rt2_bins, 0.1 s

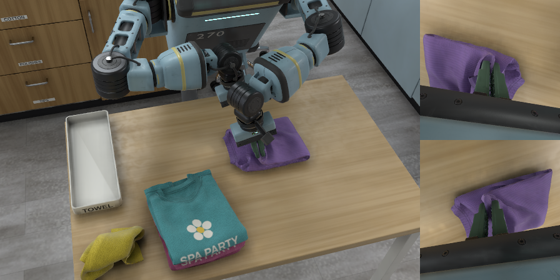R 419 -22 850, 17 25 -95, -3 97 25, 8. L 568 -22 852, 7 24 -97, 0 -97 -24, 4. Base. Camera 1328 -362 1828, -64 17 -75, 24 97 1

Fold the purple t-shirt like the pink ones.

0 128 126 122 133 128 129 237 128 126 122 133 126 128 253 128 128 128
